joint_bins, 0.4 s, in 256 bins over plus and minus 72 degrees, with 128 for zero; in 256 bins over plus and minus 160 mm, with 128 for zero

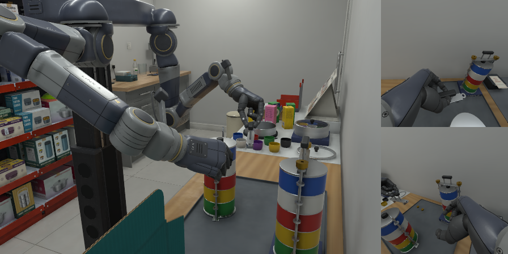R joints 79 95 -125 93 0 35 126, 447 -260 288, -9 71 -70, 98 20 9, 24, tips 15 19 125, 15 74 125, 6 43 74, -10 40 66, -21 39 59. L joints 25 9 -36 120 18 -76 43, 463 53 300, 13 -63 -77, -98 -20 0, 3, tips 15 -34 124, 16 -59 125, 6 -45 63, -10 -43 56, -22 -42 51. Torso joints 780. Base. Camera 660 -882 575, -38 88 -29, 92 39 -2

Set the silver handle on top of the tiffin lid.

128 128 128 128 128 128 128 64 128 128 128 128 128 128 128 128 128 128 128 128 128 128 128 112 134 120 152 114 103 153 0 128 128 128 128 128 128 128 128 128 128 128 128 128 128 128 128 128 128 128
